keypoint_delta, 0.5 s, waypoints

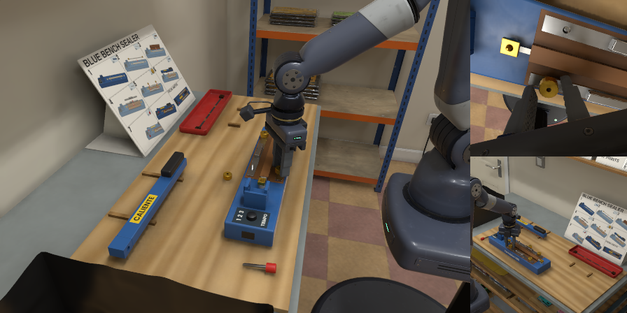R 115 459 674, 0 100 0, -32 0 95, 31. Base. Camera 1408, 1 54 84, 100 -2 0

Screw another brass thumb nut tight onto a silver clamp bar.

R499496500536500545467501455 B500500500
